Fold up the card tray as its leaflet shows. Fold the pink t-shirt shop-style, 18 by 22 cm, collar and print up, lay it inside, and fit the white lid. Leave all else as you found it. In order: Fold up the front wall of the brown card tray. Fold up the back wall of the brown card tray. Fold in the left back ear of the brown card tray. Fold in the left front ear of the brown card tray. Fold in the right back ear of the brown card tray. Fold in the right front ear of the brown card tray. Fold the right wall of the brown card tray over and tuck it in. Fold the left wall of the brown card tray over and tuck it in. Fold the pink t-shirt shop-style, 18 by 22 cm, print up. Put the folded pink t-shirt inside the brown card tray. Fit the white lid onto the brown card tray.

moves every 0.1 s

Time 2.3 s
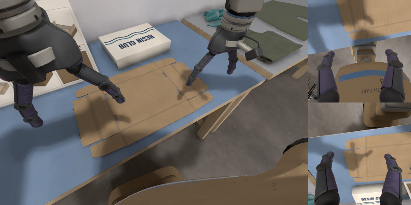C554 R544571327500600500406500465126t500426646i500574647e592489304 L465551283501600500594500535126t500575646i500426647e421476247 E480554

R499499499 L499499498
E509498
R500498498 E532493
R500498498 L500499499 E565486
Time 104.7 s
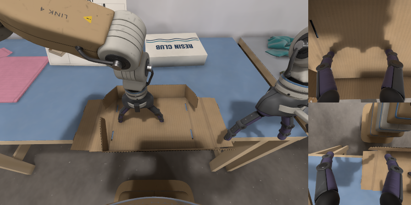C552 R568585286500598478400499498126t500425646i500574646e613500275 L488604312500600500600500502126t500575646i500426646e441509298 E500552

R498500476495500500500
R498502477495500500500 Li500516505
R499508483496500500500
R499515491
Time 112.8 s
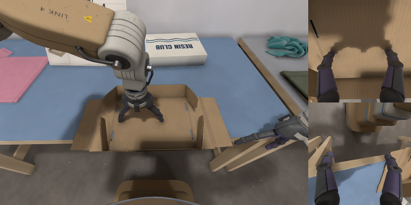C552 R585612291462593498407462498126t500425646i500574647e639531249 L487604312500600500600500502126t500575646i500426647e440509298 E500552

R499513499
R496511499500501501500
R492507499
R491503499
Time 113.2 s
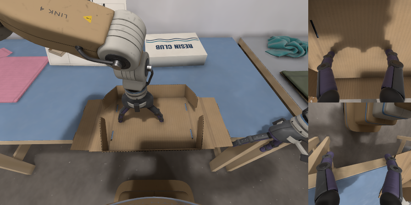C552 R583616291461592499408461499126t500425646i500574647e639533250 L487604312500600500600500502126t500575646i500426647e440509298 E500552

R492500499
R494499500
hold
Lt500493503
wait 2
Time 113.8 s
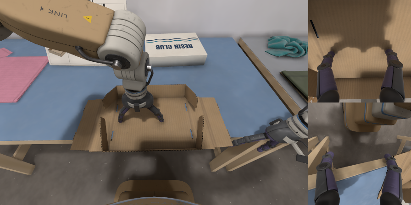C552 R582617291461592499408461499126t500425646i500573647e639533251 L487604312500600500600500502126t500575646i500426647e440509298 E500552

R499496499
R498494499i500501499
R496491500 Lt500494502
R495489500i500502499
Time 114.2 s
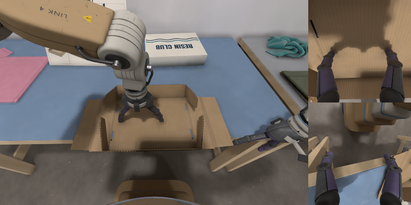C552 R581615291461592499408461499126t500425646i500571647e639533251 L487604312500600500600500502126t500575646i500426647e440509298 E500552

R495488499501499500500i500504499
R495487499i500505498
R495487500i500506498
R494488500500500499500
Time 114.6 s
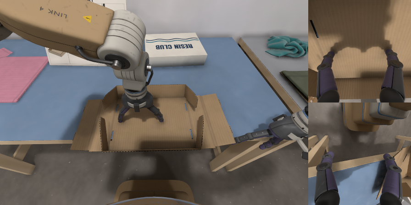C552 R580610291461592500408461498126t500425646i500571648e639531250 L487604312500600500600500502126t500575646i500426647e440509298 E500552

R493488500500500498500i500506498
R493488500500500497500i500506498
R493488500500500497500
R493488500500500497500i500505497
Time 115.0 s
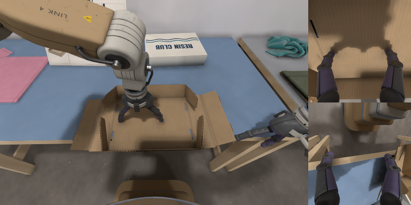C552 R578605291464593500407464498126t500425646i500574647e638529253 L487604312500600500600500502126t500575646i500426647e440509298 E500552

R493488500500500497500 Lt500495502
R493488500500500497500
R492488500500500496500
R492489501500500495500
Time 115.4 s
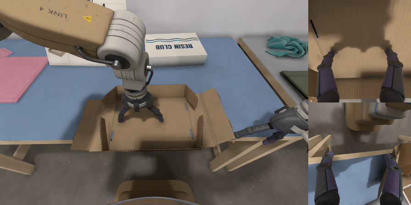C552 R576601291467595500405467498126t500425646i500574646e637526255 L487604312500600500600500502126t500575646i500426647e440509298 E500552

R491489501500500494500
R491489501500500494500 Li500513504
R492489501500500495500
R493489500500500495500e490484512
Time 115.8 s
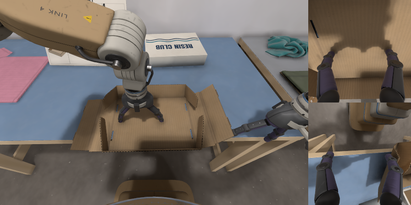C552 R573597292475597500403475498126t500425646i500575646e633521261 L487604312500600500600500502126t500575646i500426647e440509298 E500552

R495490500500500496500i500503499 Li500513504
R496492500500500497500
R497496500i500502499
Ri500501500
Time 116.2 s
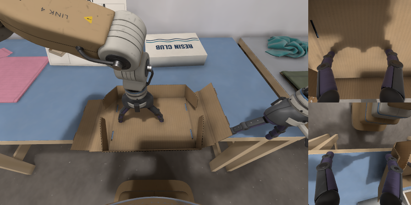C552 R572594292479598500402479497126t500425646i500576646e631516264 L487604312500600500600500502126t500575646i500426647e441509298 E500552

hold
hold
Ri500501499
R498498499t500503501i500496501
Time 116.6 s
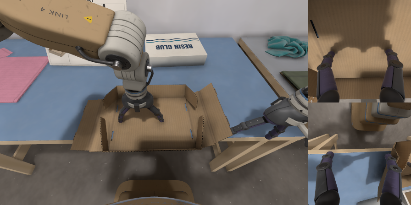C552 R572594292479598500402479497126t500425646i500575647e631516264 L487604312500600500600500502126t500575646i500426647e440509298 E500552

R496496500500500499500t500507502i500490503
R493494500500500497500t500513504i500481505
R491493500500501497500t500521505i500469505
R490492500500501497500t500522503i500467502
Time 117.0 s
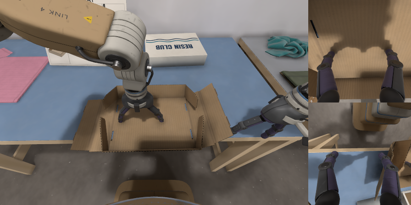C552 R570593292482598500402482498096t500439650i500552652e628514267 L487604312500600500600500502126t500575646i500426647e440509298 E500552

R490492500500500496500t500525500i500463496 Li500512504
R490492500499500496500t500515498i500481496
R489492500499500497500t500488496i500517495
R490492501500500497500t500488495i500531496
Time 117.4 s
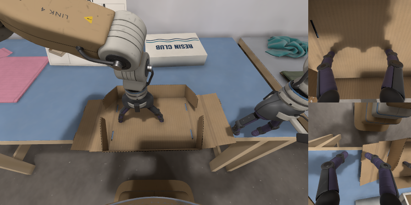C552 R566590293487599499401487498051t500458650i500525649e623509272 L487604312500600500600500502126t500575646i500426647e441509298 E500552

R490493502500500497500t500480496i500537497
R490494504500500497500t500502498i500509498
R491494506500500498500t500494499i500511499
R491494506500500498500t500497500i500504500
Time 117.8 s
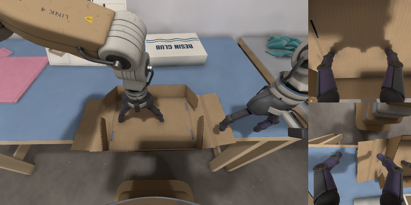C552 R562587295491600499400491498090t500446646i500553646e617505276 L488604312500600500600500502126t500575646i500426647e441509298 E500552

R491495506500500498500t500495500
R490495507501500497500t500501500i500499500e484491508
R491495507e483489505
R491495506500500498500t500505500i500497500e485490505
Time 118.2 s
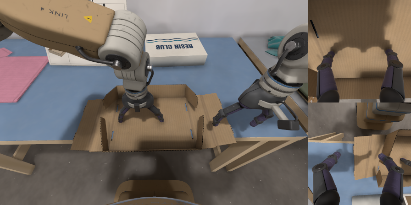C552 R559585298495600500400495498097t500443646i500556647e610501279 L488604312500600500600500502126t500575646i500426647e441509298 E500552

R491495506500500498500t500512500i500486501 L499506498
R491495507500500498500t500504500i500495500
R490496507500500498500
R490496507t500498500i500500499 L499507499
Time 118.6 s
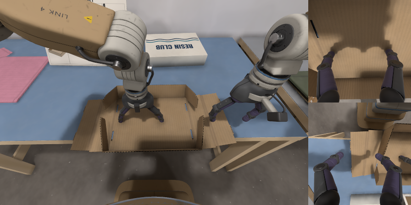C552 R555584301498600499400498498083t500449646i500549647e604499282 L488604312500600500600500502126t500575646i500426647e441509298 E500552

R490497508501500499500
R490498508t500502500i500496500
R490498509t500505500 Li500511504
R490497509t500510500i500486500
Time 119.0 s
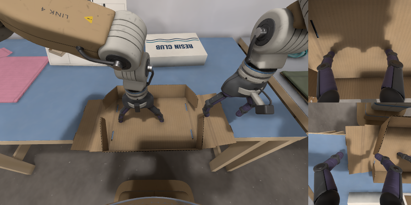C552 R551583305499600500400499498079t500451646i500547646e599498285 L488604312500600500600500502126t500575646i500426647e441509298 E500552

R490497508500500499500t500503500i500496500e486495503
R490497508t500501500i500497500e485493502
R490497508t500499500
R489498507t500502500i500498500
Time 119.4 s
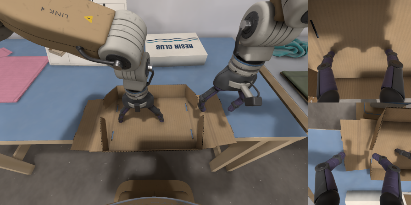C552 R547582309500600499400500498069t500455646i500541647e593496286 L488604312500600500600500502126t500575646i500426647e441509298 E500552

R488499507t500505500
R487499506i500496500
R487499505t500505500
R489499504t500505500i500497500
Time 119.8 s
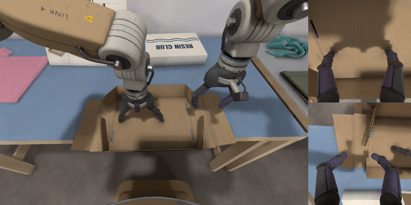C552 R542582312500600499400500498060t500460646i500538647e588496288 L488604312500600500600500502126t500575646i500426647e441509298 E500552

R491499504t500508499i500489499
R494499502t500502500i500499500
Ri500501500
hold
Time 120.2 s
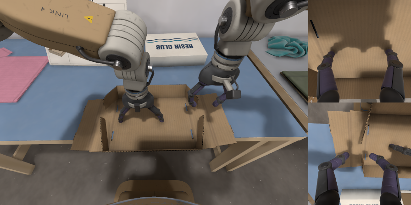C552 R539582313500600499400500498052t500465646i500534646e585496289 L488604312500600500600500502126t500575646i500426647e441509298 E500552

hold
hold
R502499500t500498500i500502500 Lt500495502
R504499500t500496500i500504500
R506499499i500504500
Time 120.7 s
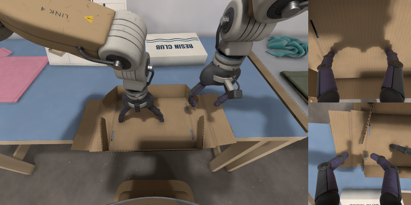C552 R540582314500600500400500498057t500462646i500537646e586496289 L488604312500600500600500502126t500575646i500426647e441509298 E500552

R508498499t500495500i500506500
R509498499i500504500
R508498499t500495500i500505500
R508498500
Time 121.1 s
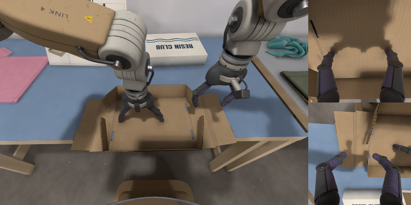C552 R544582313500600500400500498068t500457646i500542646e590496288 L488604312500600500600500502126t500575646i500426647e441509298 E500552

R509498500t500495500i500505500
R509498499i500504500
R508498499t500495500i500506500
R508499499i500504500
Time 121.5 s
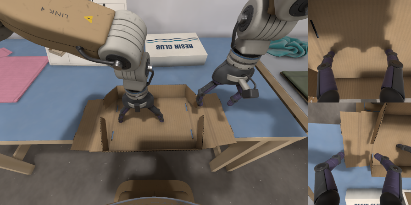C552 R548582314500600500400500498078t500452646i500547646e593496287 L488604312500600500600500502126t500575646i500426647e441509298 E500552

R509499500t500495500i500505500
R509498500
R508498499t500496500i500505500
R509498499t500497500i500504500
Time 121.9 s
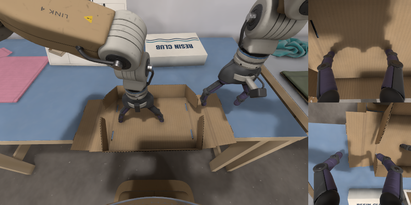C552 R552582314500600500400500498088t500447646i500552647e596497285 L488604312500600500600500502126t500575646i500426647e441509298 E500552

R509498499t500496500i500504500 Li500511503
R508498499t500496500i500504500
R508498500501500499500t500496500i500504500
R509499500t500496500i500505500
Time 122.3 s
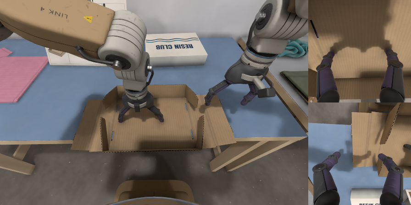C552 R556581314500600500400500498098t500442646i500557647e599497284 L488604312500600500600500502126t500575646i500426646e441509298 E500552

R510499499t500496500i500504500e506498495
R512500499t500496500i500504500
R514501499t500496500i500504500 Lt500495502i500511504
R517502500t500496500i500505500
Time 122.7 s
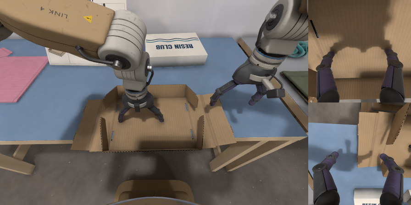C552 R562582314500600500400500498109t500437646i500562647e603497282 L488604312500600500600500502126t500575646i500426646e441509298 E500552

R517502500t500496500i500505500
R517501500t500496500i500504500
R517502500t500496500i500504500
R518502500500500500500t500496500i500504500
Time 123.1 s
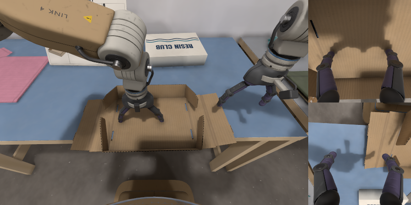C552 R570583314500600500400500498120t500431646i500568647e608499279 L488604312500600500600500502126t500575646i500426646e441509298 E500552

R518502499t500496500i500504500
R518503499t500496500i500504500
R518504499 Li500511505
R517509500
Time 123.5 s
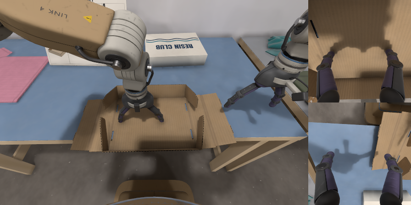C552 R578585314500600500400500498126t500426646i500574647e614501276 L488604312500600500600500502126t500575646i500426647e440509298 E500552

R516514500
R513518499e507510500 Li500511504
R511522499e506510501 Lt500496501
R507524499
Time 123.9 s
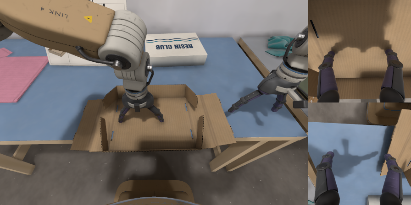C552 R584593314500600500400500498126t500426646i500574647e617506276 L488604312500600500600500502126t500575646i500426647e441509298 E500552

R503524499501500501500 Li500511503
R500520499 Lt500496502
R499514499500500501500 Lt500495502
R499507499 Li500510503
